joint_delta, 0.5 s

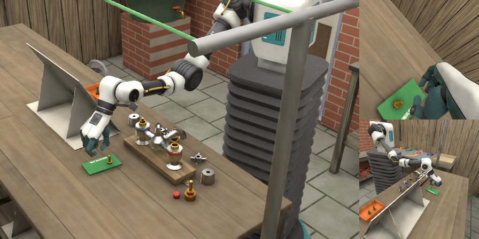R joints 41 12 62 13 -66 -6, 648 -333 59, 0 0 -100, 100 0 0, 10, tips 17 29 106, 18 65 108, 7 43 74, -10 40 66, -21 39 60. Torso joints 400. Base. Camera 1564 582 949, -72 -47 -51, -56 83 2

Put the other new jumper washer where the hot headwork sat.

R433494614490455527501t500500500i500500500m500500499r500500500l500500500 B500500500
